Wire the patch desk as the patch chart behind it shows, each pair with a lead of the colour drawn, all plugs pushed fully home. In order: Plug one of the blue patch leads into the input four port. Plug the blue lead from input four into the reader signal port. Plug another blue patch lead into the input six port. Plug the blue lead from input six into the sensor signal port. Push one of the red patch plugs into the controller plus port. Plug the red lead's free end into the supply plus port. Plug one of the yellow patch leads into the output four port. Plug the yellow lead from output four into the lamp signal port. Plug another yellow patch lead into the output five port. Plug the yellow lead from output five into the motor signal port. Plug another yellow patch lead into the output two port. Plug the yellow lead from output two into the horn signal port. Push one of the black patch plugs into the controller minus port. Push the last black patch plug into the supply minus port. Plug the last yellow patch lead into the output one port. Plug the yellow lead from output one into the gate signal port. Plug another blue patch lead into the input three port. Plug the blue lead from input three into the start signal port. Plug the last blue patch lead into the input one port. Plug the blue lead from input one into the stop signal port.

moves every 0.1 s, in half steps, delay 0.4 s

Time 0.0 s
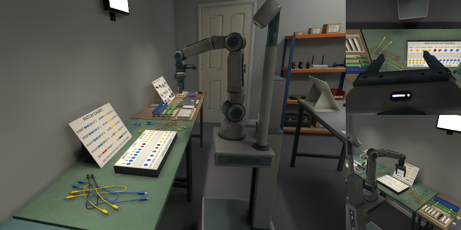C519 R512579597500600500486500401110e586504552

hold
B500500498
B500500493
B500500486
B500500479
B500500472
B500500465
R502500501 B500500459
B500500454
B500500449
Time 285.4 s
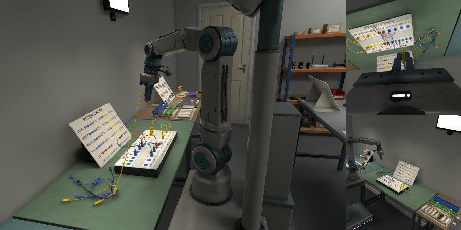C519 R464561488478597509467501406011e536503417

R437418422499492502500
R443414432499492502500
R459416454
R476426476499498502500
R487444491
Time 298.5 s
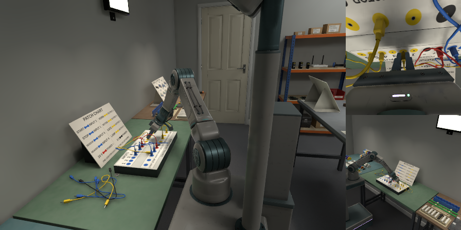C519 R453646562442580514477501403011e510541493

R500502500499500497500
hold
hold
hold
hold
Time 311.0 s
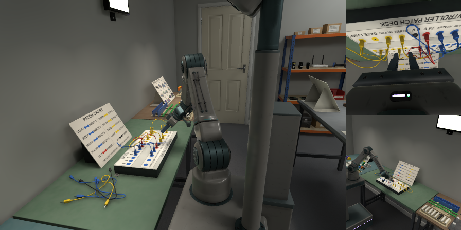C519 R478627549434573516477500403027e522523477

R438500411497498489500
R438502411498498487500
R438502411496500486500
R438504411496500486500
R441504415498500487500
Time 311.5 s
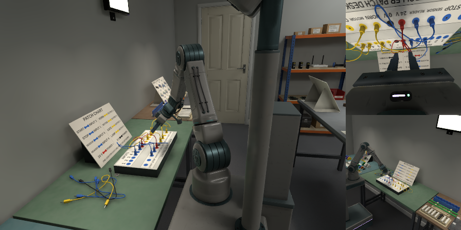C519 R463622528441579514477500403027e517514460

R440502416498500487500
R439502414498500487500
R439502414498500487500
R441504415495500488500
R443504416495500488500
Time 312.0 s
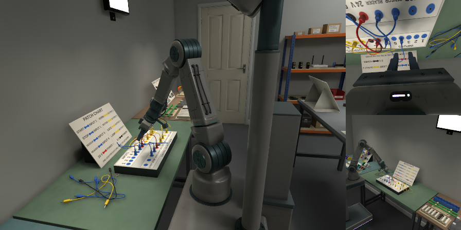C519 R447623505451586512477500403027e511510447

R442504417497500489500
R440502416498500487500
R439502414498500487500
R437504408497500489500
R437504408496500491500
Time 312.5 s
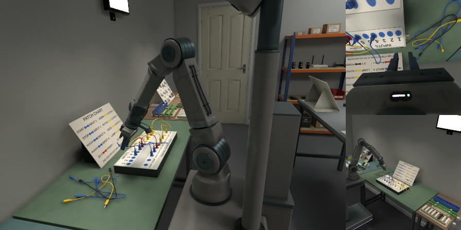C519 R431624482461592509477500403027e503509436

R444502421
R455502436
R470502455500500500500
R481502472
R491500486
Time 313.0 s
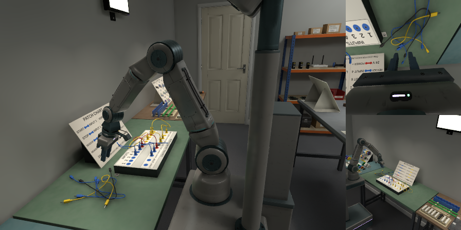C519 R414624459470595507478500403027e493512426

hold
hold
hold
R485504510
R472510519498496495500
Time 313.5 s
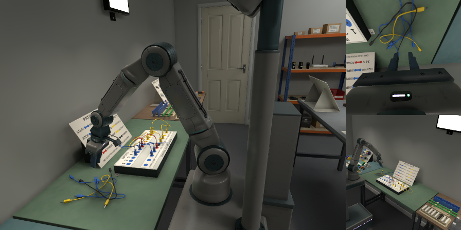C519 R410625452470595507478500403027e491513422

R465514524496484478500
R466512523495468461500e424548516
R470510518498456456500e417556515
R475510514501450455500
R481508515504450457500
R481508515507452461500
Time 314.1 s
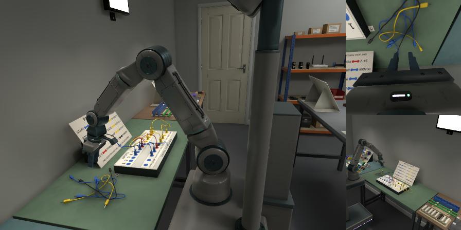C519 R404626456480598503486501401027e479519426

R479506514512450461500
R480508512516448461500
R480508512520448463500
R479508514523448465500
R479508514528448467500
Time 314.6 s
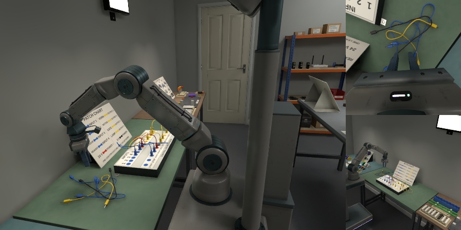C519 R398629460518598506531500405027e460536428

R480510512531448471500
R480510512534448475500
R479510514534448477500
R479512514533446484500
R479514514531444489500
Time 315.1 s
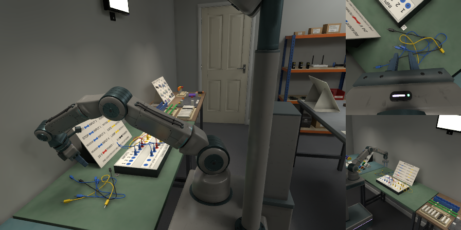C519 R392631463538583540573500431027e449551419

R479514514521440495500
R478518516509436500500
R480520517502434501500
R482524513500432500500e531462471
R484526510499432502500
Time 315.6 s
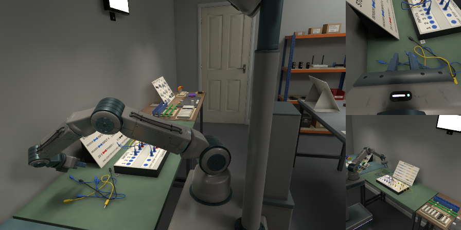C519 R386634467520560578597500475027e449553406

R487526507497436501500
R495522504498454499500
R499516502498472499500
R498512499499480502500
R504510502500482500500
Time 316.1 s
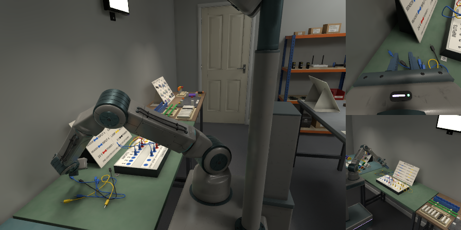C519 R380640471470558576593500536027e456545397

R504510502500484500500e499504497
R502512505498484499500e499478540
R498512504498482499500e501462571
R497526501500478500500e497464596
R496542500499476502500e488484600
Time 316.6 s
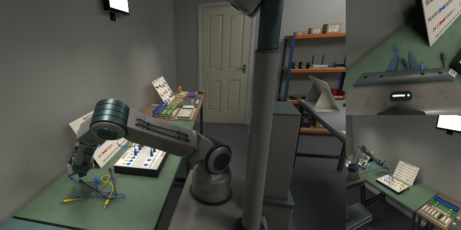C519 R380644471454558567582500557027e456551388

R498544499499484502500e486502569
R499534497e488512532
R499518497500498500500e493510510
hold
hold
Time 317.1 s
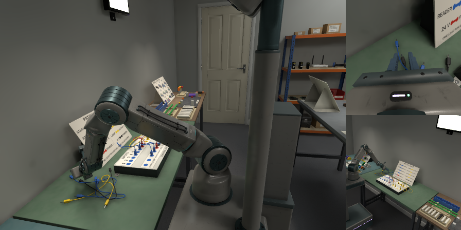C519 R380650472443559557570500571027e455545406

hold
R500484500
R502466501
R504454500497506494500
R505450498494510486500
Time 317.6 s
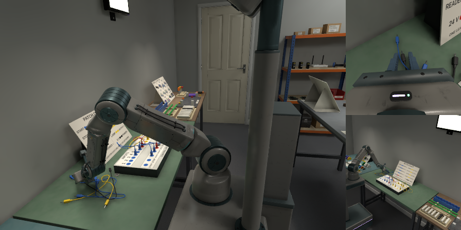C519 R380655471441559555568500573027e453546410

R505450496493512483500
R507446490486508479500
R513440475473498474500e520516411
R527442467466492475500e526488459
R540462467472490481500
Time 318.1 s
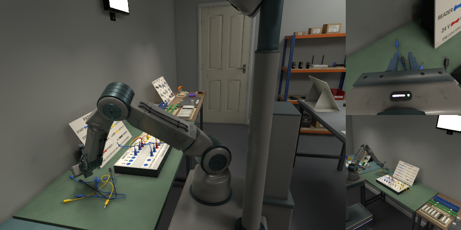C519 R381646472446563556571498570027e457542404

R538480470484492487500
R529490475
R519496485
hold
hold
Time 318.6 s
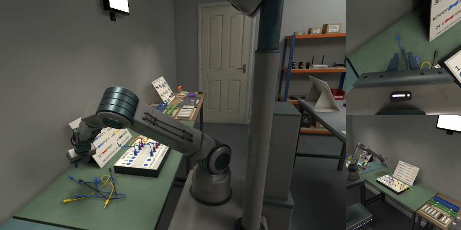C519 R387632464460584538569500573027e465539387

hold
R500500500
R496506503500498500486
R485518510499496502500
R479528518499494502500
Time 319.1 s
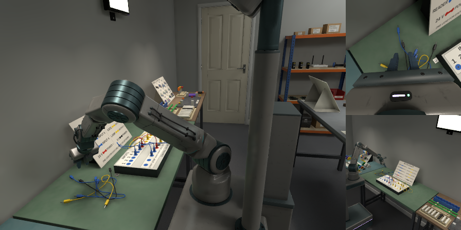C519 R390631462461585536568500573027e467537386

R476532519502494501500
R476532519502494501500
R477532517501494503500
R476532519501492503500
R478532520501492503500
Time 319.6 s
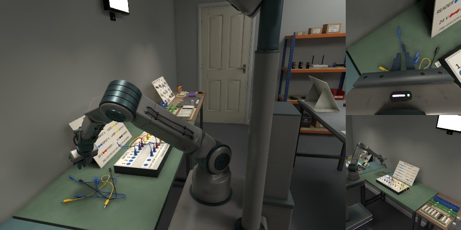C519 R386636465459584535565500576013e463539392

R476532519501494503500
R477530517501494503500
R477530517502492501500
R478532520502494501500
R476532519501494503500
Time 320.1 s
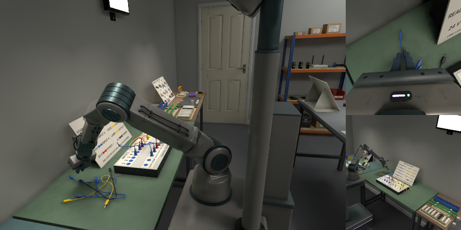C519 R380645470456583533561500580013e457542403

R477532517501492503500
R483524516
R489512508
hold
hold
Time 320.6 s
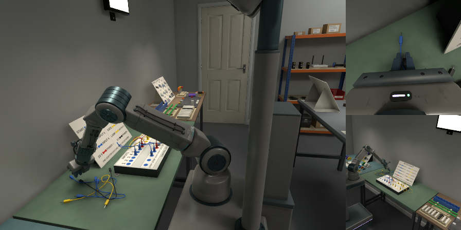C519 R374654475453582532555500583013e452547414

hold
hold
R500504500
R502508501
R502512501
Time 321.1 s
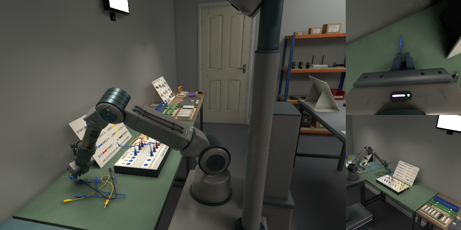C519 R373655476452582531555500584013e451548416

R500512500
R500510500
R500510500
R500512500
R500512500
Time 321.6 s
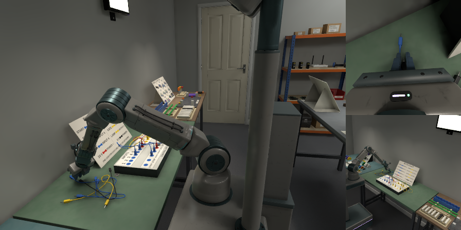C519 R373658476452582531555500584013e451549418

R500510500
R500500500
hold
hold
hold
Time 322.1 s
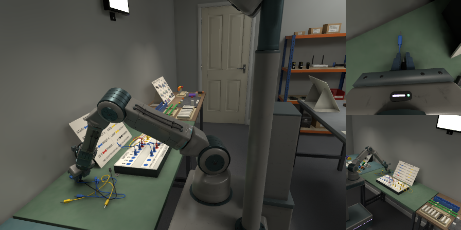C519 R373660476452582531555500584013e451549421

hold
hold
R502502501500498500487
hold
R501500503500500500500
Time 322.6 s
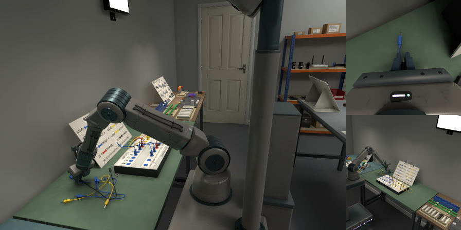C519 R373659476452582531555500584013e451549420

hold
hold
hold
R497500510
R495500518
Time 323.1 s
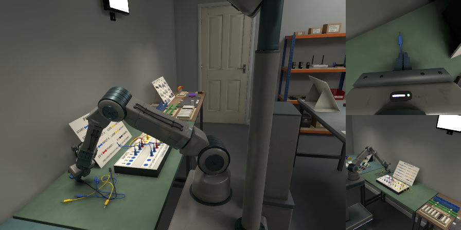C519 R373659476452582531554500584002e451548421

R494500524
R494498524
R492498523
R493498521500500500525
R498498512
